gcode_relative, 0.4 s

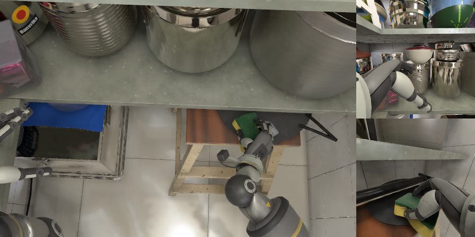R 656 -128 860, 67 20 -72, 51 -82 24, 38, tips 15 12 105, 18 61 105, 3 63 106, -11 59 103, -23 59 92. L 515 276 1244, 52 -60 -61, -85 -32 -42, 81, tips 13 10 103, 18 -89 104, 3 -89 105, -11 -90 102, -24 -88 86. Camera 402 39 1825, 27 2 -96, 5 -100 -1

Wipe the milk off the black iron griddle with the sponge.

T1 G91 G1 X2.4 Y1.8 Z-15.0 A0.0 B0.0 C0.0 S23.1
T2 G91 G1 X0.0 Y0.3 Z0.0
